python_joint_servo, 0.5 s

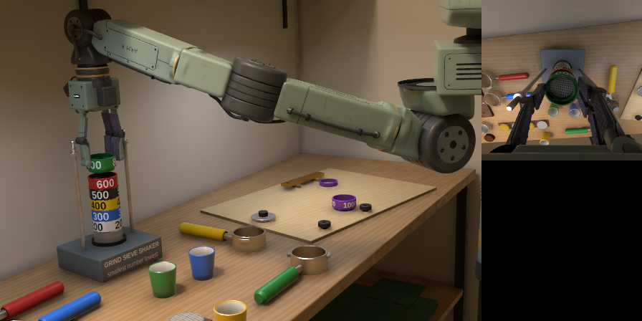R joints -35 109 83 52 79 107 6, 860 78 231, 1 1 -100, -45 -90 -1, 56. Torso joints 607. Base. Camera 278 1260 509, 24 -94 -23, -97 -23 -5
arm.servo_j([-0.603, 1.899, 1.448, 0.909, 1.387, 1.860, 0.108])
arm.gripper.move(0.056)
torso.move(0.607)
base.move(0.000, 0.000, 0.000)

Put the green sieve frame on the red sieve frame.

arm.servo_j([-0.623, 1.876, 1.452, 0.954, 1.391, 1.836, 0.088])
arm.gripper.move(0.048)
